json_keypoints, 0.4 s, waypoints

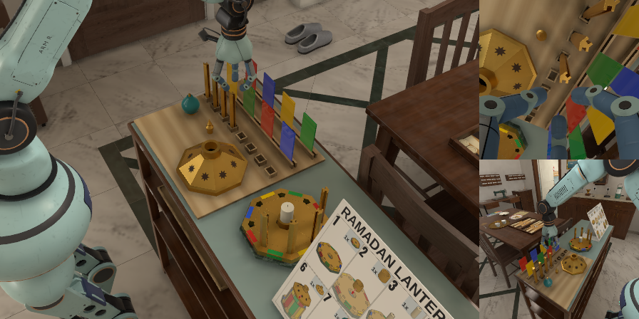R 537 15 188, 0 -1 -100, 100 -1 0, 31, tips 0 -24 147, 20 12 146, -20 11 146. Base. Camera 29 -915 1052, 33 59 -74, 87 -50 -1
{"arm": {"points": [537.3, 15.9, 307.8, 511.5, 15.6, 187.9, 562.2, 14.9, 187.7], "thumb": [0.0, -23.5, 146.5], "index": [20.3, 11.8, 146.2], "middle": [-20.1, 11.3, 146.2]}, "base": [0.0, 0.0, 0.000]}

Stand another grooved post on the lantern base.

{"arm": {"points": [537.7, 31.6, 287.8, 511.2, 31.5, 168.1, 562.1, 31.7, 167.6], "thumb": [0.0, -23.6, 146.5], "index": [20.4, 11.9, 146.1], "middle": [-20.2, 11.4, 146.2]}, "base": [-0.1, -0.2, 0.000]}
